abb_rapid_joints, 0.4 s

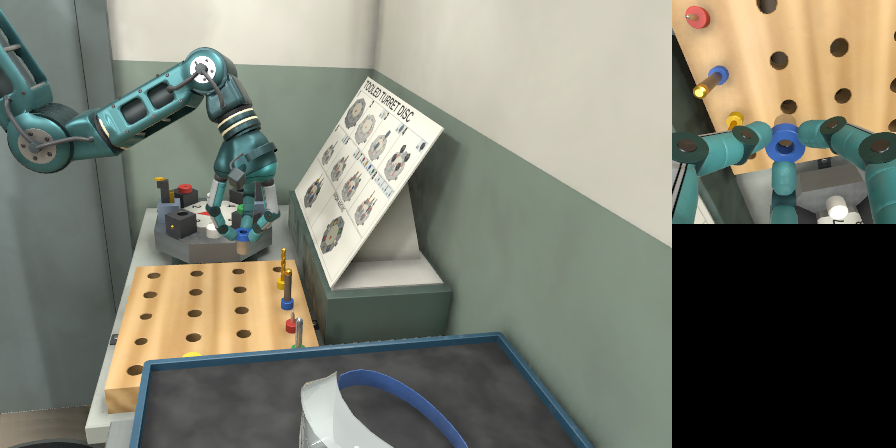R joints -4 19 103 -21 -89 -152, 516 -7 1018, -4 1 -100, -87 50 4, 22, tips 0 -19 152, 18 10 152, -17 10 152. Torso joints 822. Base. Camera 636 -768 1387, 3 91 -42, 100 0 6
MoveAbsJ [-4.0,18.9,102.5,-20.5,-89.1,-152.1], vmax, fine, tool0;
g_MoveTo 22.5;
Set_thumb [0.0,-18.6,152.2];
Set_index [17.7,10.2,152.1];
Set_middle [-16.9,9.8,152.0];
Set_torso [822.5];
Set_base [0.0,0.0,0.0];

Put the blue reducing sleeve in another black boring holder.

MoveAbsJ [-21.1,14.2,109.7,-29.1,-97.4,-140.1], vmax, fine, tool0;
g_MoveTo 7.7;
Set_thumb [0.0,-5.7,146.3];
Set_index [1.3,0.6,143.4];
Set_middle [-0.8,0.3,143.5];
Set_base [0.2,0.0,0.0];
